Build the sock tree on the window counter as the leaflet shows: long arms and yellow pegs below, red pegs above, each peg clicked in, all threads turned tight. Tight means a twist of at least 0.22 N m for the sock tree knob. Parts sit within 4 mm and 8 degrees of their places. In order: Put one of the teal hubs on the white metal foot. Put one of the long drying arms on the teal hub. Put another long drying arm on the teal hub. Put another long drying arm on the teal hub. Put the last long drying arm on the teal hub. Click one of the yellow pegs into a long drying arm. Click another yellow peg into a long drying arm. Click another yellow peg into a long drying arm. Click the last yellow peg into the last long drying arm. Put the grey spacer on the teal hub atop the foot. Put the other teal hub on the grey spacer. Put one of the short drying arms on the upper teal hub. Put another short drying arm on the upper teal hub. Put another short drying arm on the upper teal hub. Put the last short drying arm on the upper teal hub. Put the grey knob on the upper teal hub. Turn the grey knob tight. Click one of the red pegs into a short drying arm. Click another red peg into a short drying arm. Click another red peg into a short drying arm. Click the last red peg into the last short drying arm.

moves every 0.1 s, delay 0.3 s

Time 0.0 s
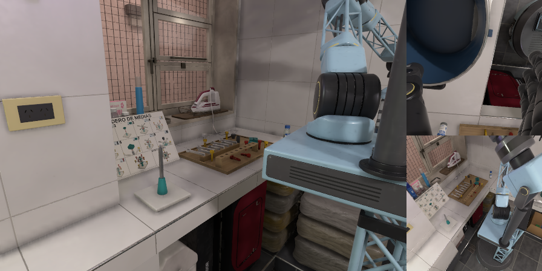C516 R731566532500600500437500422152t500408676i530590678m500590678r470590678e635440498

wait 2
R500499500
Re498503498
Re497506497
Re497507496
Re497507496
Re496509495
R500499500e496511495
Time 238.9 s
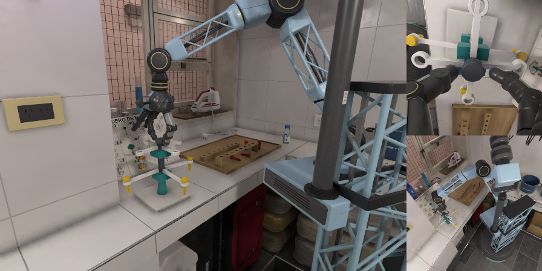C516 R464567467496600503419494558047t500463676i530623658m500534678r470625657e573452477

R500500500500456499500e499509524
R499500501500456500500
R500500501500456500500
R500500500500456500500i500502498
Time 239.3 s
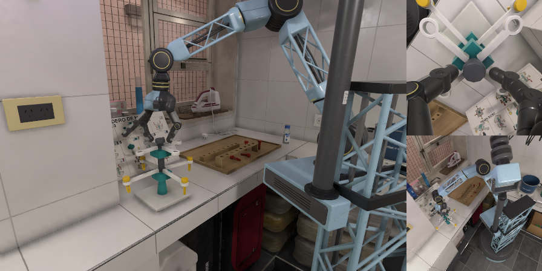C516 R465567467495600500400495496047t500463676i530623658m500534678r470625657e574454484

R500500500500455500500
R500500500500454499500e494518528
R500500500500453499500
R500501501500453500500
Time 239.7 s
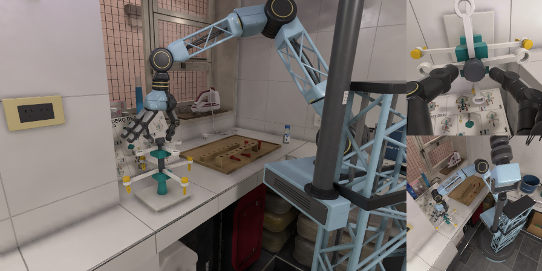C516 R464567467495600497424495435047t500463676i530623658m500534678r470625657e573459494

R500500500500453500500
R500500500500453499500
R499501499500453499500e488524524
R500501500500453500500
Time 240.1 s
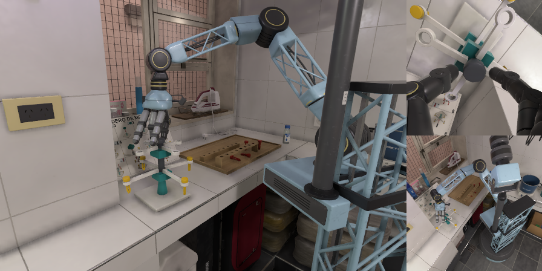C516 R464567467499600495485495401047t500463676i530623659m500534678r470625657e571466505

R501500500500454500500
R500500499500454500500
R499501499500462500500
R500500500500473500500i500502498e493514509
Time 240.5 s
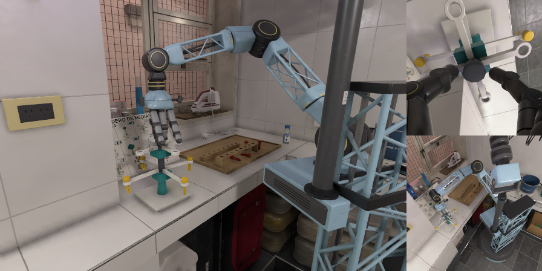C516 R464567467502600495553495415047t500463676i530623659m500534678r470625657e566476515

R501499500501485500500t500504500m500497500
Rt500507500m500493500
Rt500510500m500490500
Rt500501500m500498500
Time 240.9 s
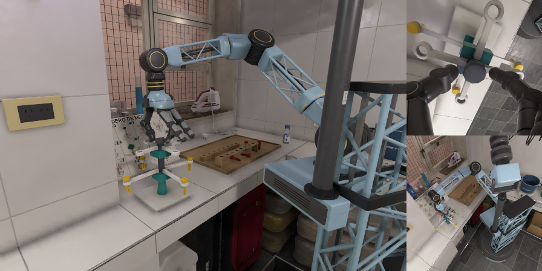C516 R464567467504600497590495457047t500463676i530623659m500534678r470625657e563483521

Rt500506499i500501499m500491498r500498502
Rt500511496i500497502m500481493r500494505
Rt500518494i500494505m500472489r500491508
R500500500500506500500i500492506r500492507
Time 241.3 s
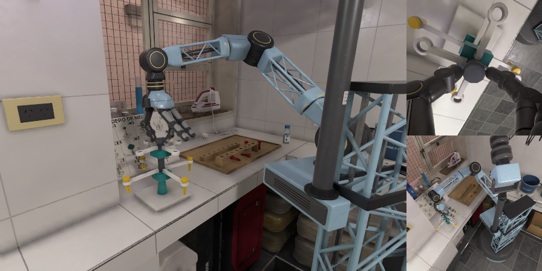C516 R465567467504600498592495461034t500470676i530622660m500528678r470625657e563483521

R500499500500514500500t500518494i500494504m500472489r500492506
R500499500500527500500i500496503r500492506
R500499500499539500500i500499501r500494504e507484489
R500499500500545500500r500498501
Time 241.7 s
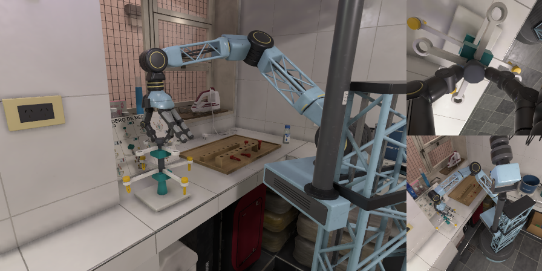C516 R465567467504600498591495458031t500472675i530614666m500526677r470617663e563483521

R500499500500547500500
R500499500500547500500
R500499500500547501500e510480481
R500499500500547501500
